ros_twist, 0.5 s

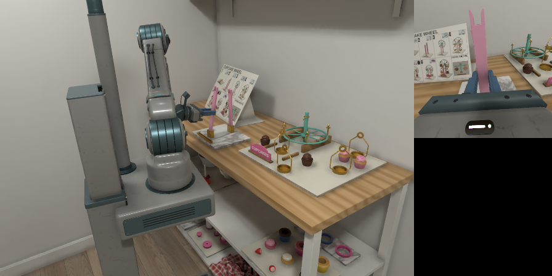R 371 415 1008, 98 13 -15, 12 -99 -7, 23. Base. Camera -108 -881 1464, 30 87 -39, 94 -35 -5

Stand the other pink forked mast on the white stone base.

twist: {linear: {x: -0.020, y: 0.007, z: -0.011}, angular: {x: -0.05, y: -0.21, z: 0.01}}
gripper: {position: 0.000}
cmd_vel: {linear: {x: 0.000, y: 0.000}, angular: {z: 0.000}}
